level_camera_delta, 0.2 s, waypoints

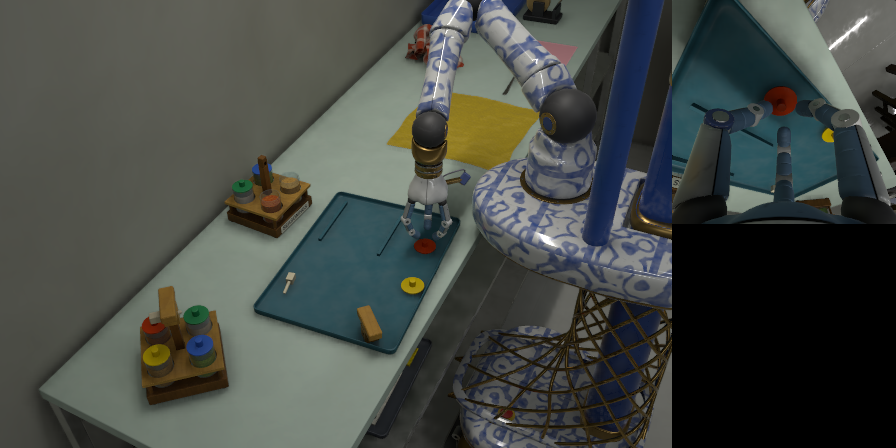R 135 1048 1235, -2 99 -11, -18 -12 -98, 32, tips 0 -24 146, 21 12 147, -21 12 146. Base. Camera 1927, -4 63 77, 100 7 0

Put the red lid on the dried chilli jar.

R499502501500500500501t500500500i499499499m500500500 B500500500
